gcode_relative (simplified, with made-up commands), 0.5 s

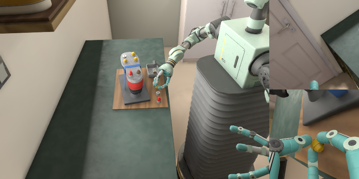R 390 -226 54, 69 54 -49, -38 -30 -87, 14, tips 0 -12 144, 15 5 145, -16 7 145. L 359 477 370, 89 -45 -7, -45 -89 -2, 142, tips 0 82 147, 71 -41 147, -71 -41 147. Base. Camera 679 778 927, -11 -75 -65, -98 20 -6

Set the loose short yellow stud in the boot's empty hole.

T1 G91 G1 X0.5 Y0.7 Z5.2 A-1.7 B1.8 C2.1 S0.4
